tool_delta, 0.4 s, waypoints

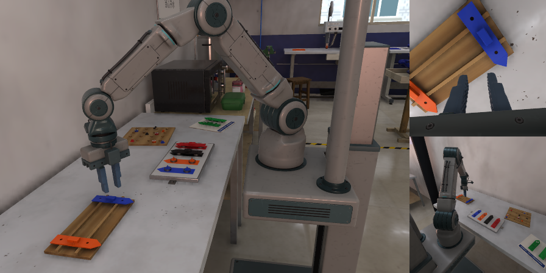R -263 406 716, 0 100 0, 70 -1 72, 26. Base. Camera 499, -1 36 93, 100 3 0

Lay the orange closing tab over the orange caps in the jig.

R470403502501500439500 B500500500
